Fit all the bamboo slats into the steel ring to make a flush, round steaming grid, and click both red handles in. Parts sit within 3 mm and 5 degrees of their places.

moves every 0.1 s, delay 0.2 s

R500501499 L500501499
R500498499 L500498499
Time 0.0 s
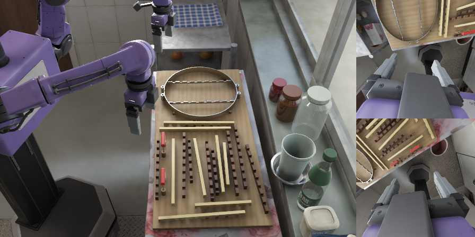C547 R472689423500600500466500406094e395646391 L483697528500600500466500406094e405628499

R500491499e500491501 L500491499e500491500
R500482500e500482501 L500482500e500482500
R500475500e500475501 L500475500e499475501
R499473500e500474502 L499473500e499474501
R499475499e499475501 L499474499e499475501
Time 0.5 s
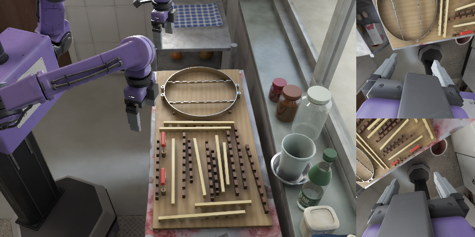C547 R472683423500600500466500406094e395641391 L483691528500600500466500406094e405623500

R500481499e500477498 L500481499e501477499
Re500485497 Le501484499
hold
hold
hold
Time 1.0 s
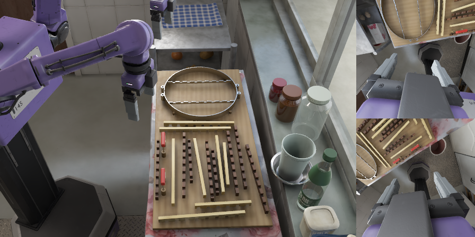C547 R472675423500600500466500406094e395633391 L483684528500600500466500406094e405614499

hold
hold
Le498498505
Le496494513
Le495492518
L500500500
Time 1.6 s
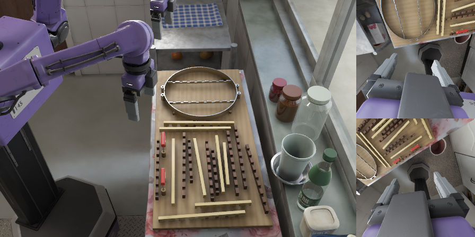C547 R472675423500600500466500406094e395633391 L483684528500600500466500406094e405613501

hold
hold
hold
hold
B503500493
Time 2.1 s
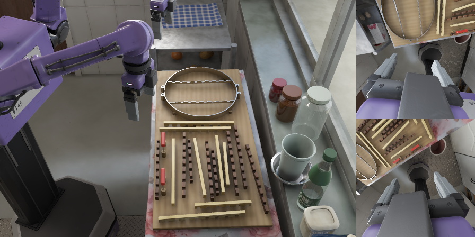C547 R472675423500600500466500406094e395633391 L483684528500600500466500406094e404612504

B508500480
L501501498 B514500463
R502503495 B520499449
R502504491 L503501491 B524499437
L503501488 B527498431
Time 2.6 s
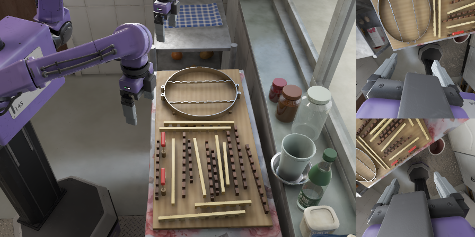C547 R471675417500600499461499408094e394633387 L488683521500600499461499408094e408612500

R501504488 B528498430
B527498434
B523499442
B519499453
B513499467
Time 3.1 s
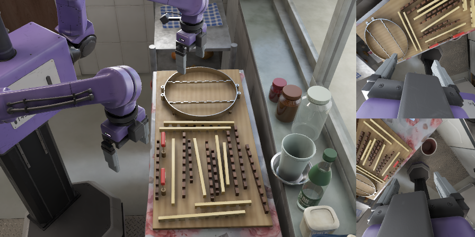C547 R465676374500600501438501422094e381633369 L509684470500600501438500422094e428612473

R501498511 L500501510 B507500483
hold
hold
L499500498
hold
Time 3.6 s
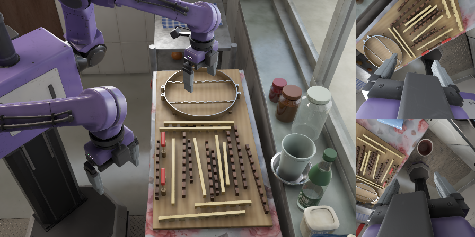C547 R462675367500600500432500427094e378633366 L513684458500600500432499427094e431612467

R500501500
hold
hold
hold
hold
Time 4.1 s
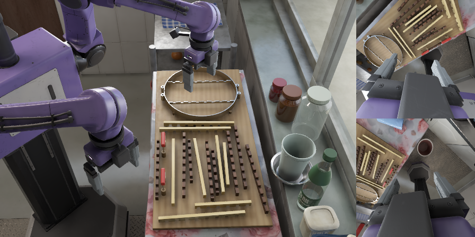C547 R462675366500600500432500427094e378633366 L513683458500600500432500427094e431612467

L504507498500503500460
L510515498500506500460
L518527497500511500460
L524537496500514500460
L528546495500516500464
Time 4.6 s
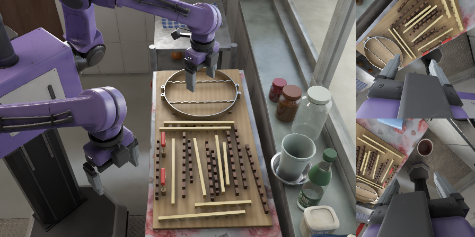C547 R461675366500600500432500427094e378633367 L515686458500600500428499430054e435613467

L530551494500517499500
L530553494500518499500e541520493
L530554494500519499500
L529555495500518499500
L529556494500518499500
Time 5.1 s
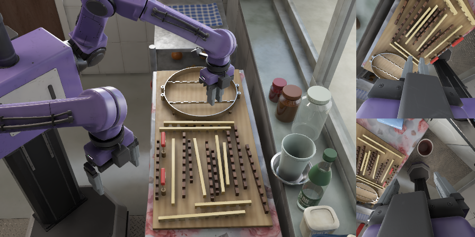C547 R462675366500600500432500427094e378632366 L528707456499600500413499451018e454620465

L529556494500517499500
L529556495500517499500
L528556495500517499500
L527555495500517499500e532543497
L524549495500515499500
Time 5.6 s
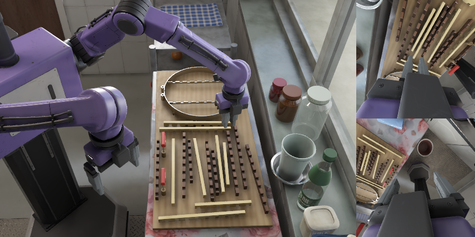C547 R462675366500600500432500427094e378632366 L541732453499600500403499476018e472636465

L520542495500512499500
L514531497500508499500
L508522498500505499500
L504512499500503499500
hold
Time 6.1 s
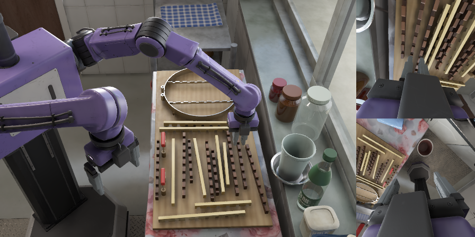C547 R462675366500600500432500427094e378633367 L550751452499600501400499496018e481651465

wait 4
L500501499
hold
hold
L502513495
L504524492499500500500
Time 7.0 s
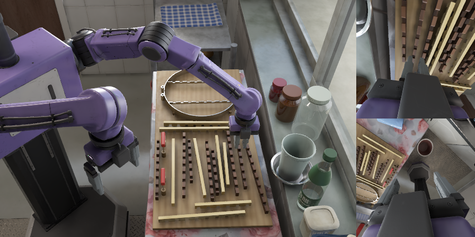C547 R462675366500600500432500427094e378633367 L551753452500600500400500497018e482652464

L504528493
L503522496
L500517498
L499514499
L499510499
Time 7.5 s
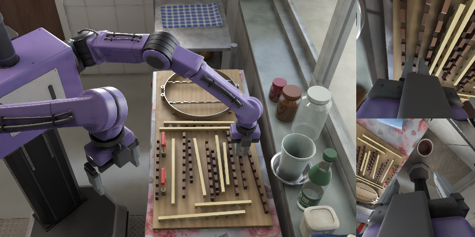C547 R462675366500600500432500427094e378633367 L552762449500600500400500497018e484659464

hold
hold
hold
L500501500500500500482
hold
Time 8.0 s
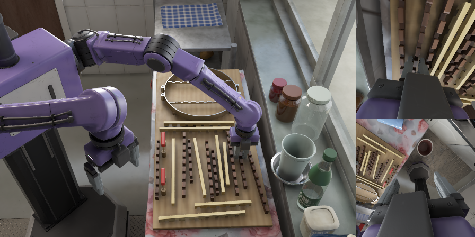C547 R462675366500600500432500427094e378633367 L552765449500600500400500497018e485662464

hold
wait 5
L499490500
L499480502
L497476511
L493480523
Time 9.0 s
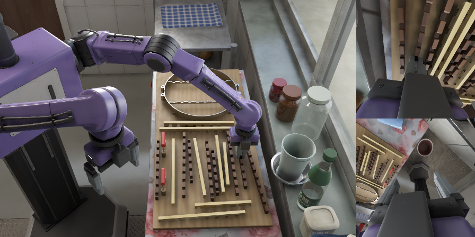C547 R462675366500600500432500427094e378633367 L552764449500600500400500497009e485661464

L489486540e495472514
L486491553
L485495561
L484498563
L483498563501500500500
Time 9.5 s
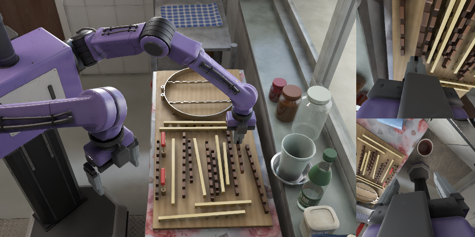C547 R462675366500600500432500427094e378632366 L548755465500600499400500497009e482647472

L483497562
L483497562
L484498562e497488531
L484499563
L484500562
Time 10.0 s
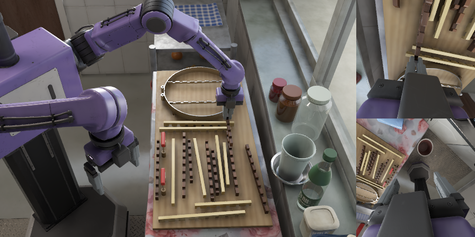C547 R462675366500600500432500427094e378633366 L541754493501600500400500498009e482639487

L484501562
L483502561
L485503555
L487504546
L491505533501499500500
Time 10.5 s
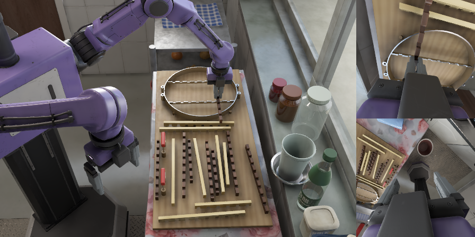C547 R462675366500600500432500427094e378633366 L534754522500600499400500498008e480637503

L494504521
L497502508
hold
hold
hold
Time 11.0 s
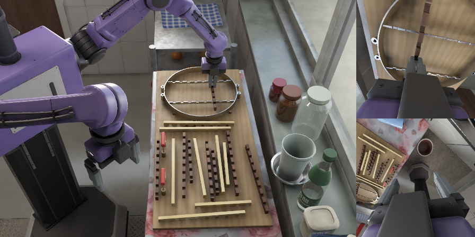C547 R462675368500600499432500427094e378633365 L531756535500600499400500497008e479637508

hold
hold
hold
L501503502
L501503503
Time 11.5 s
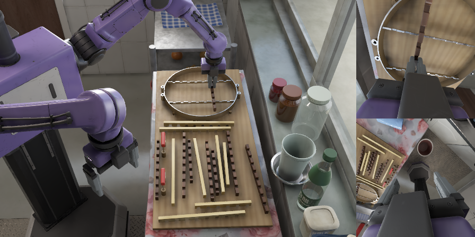C547 R461675365500600500431500427094e378633366 L531755533500600500400500497008e479637508

hold
hold
hold
hold
hold
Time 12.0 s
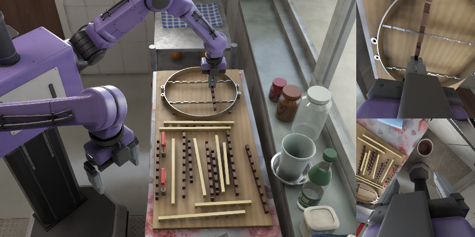C547 R462675367500600500432500427094e378633366 L531756535500600500400500497008e480638509

L499503494
L499508493500501501500
L500511494
L501512498
L501512500
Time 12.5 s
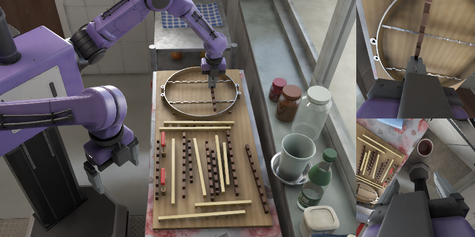C547 R461675366500600500432500427094e378633365 L531757534500600500400500497008e481639508

L500511500
hold
L500504499
hold
hold
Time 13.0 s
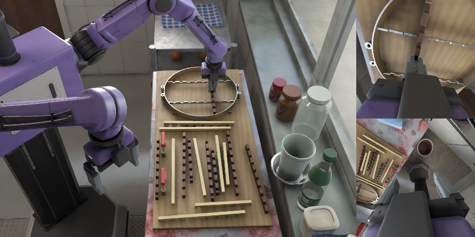C547 R461675367500600500432500427094e378633366 L531761534500600500400500497009e482641509

hold
L500502499501500500510
L500502499501500500505
hold
hold
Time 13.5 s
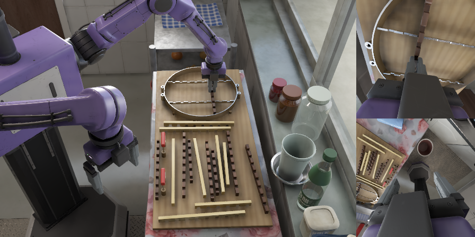C547 R461675366500600500432500427094e378633365 L531761534500600500400500497019e482641509

hold
hold
L500495498
L500487499e497496501
L501483490
